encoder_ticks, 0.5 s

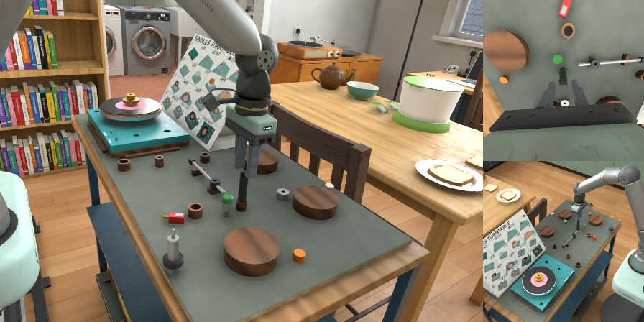R joints 8 26 -1 105 1 49 -10, 531 -76 914, 0 0 -100, 0 100 0, 33. Torso joints 468. Base. Camera 155 -609 1249, 51 74 -44, 85 -53 8
2141,2341,2038,3243,2054,2608,1939,33,468,0,0,2048

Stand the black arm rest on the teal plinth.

2142,2381,2039,3261,2055,2550,1938,33,468,0,0,2048
